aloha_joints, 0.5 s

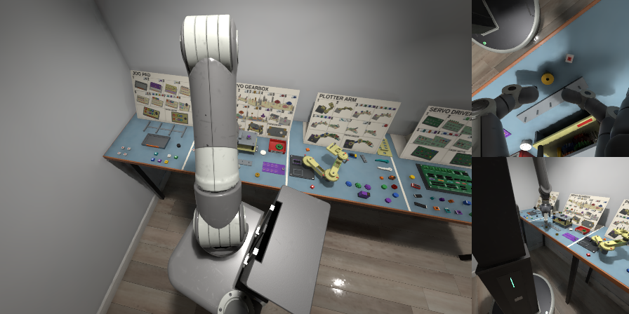R joints 62 33 -3 133 13 15 -62, 236 -350 57, 5 -2 -100, 92 -39 5, 33, tips 0 -29 158, 30 125 157, 0 27 161, -30 124 157. Torso joints 866. Base. Head -64 56. Camera -29 92 873, 25 -50 -83, -90 -44 0
[1.075, 0.577, -0.057, 2.313, 0.235, 0.258, -1.077, 0.22, 0.000, -0.029, 0.158, 0.030, 0.125, 0.157, 0.000, 0.027, 0.161, -0.030, 0.124, 0.157, 0.866, 0.000, 0.000, 0.000, -1.117, 0.976]

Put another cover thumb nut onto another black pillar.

[1.088, 0.603, -0.044, 2.308, 0.241, 0.234, -1.079, 0.22, 0.000, -0.030, 0.158, 0.030, 0.125, 0.157, 0.000, 0.027, 0.160, -0.030, 0.124, 0.157, 0.866, 0.000, 0.000, 0.000, -1.117, 0.976]
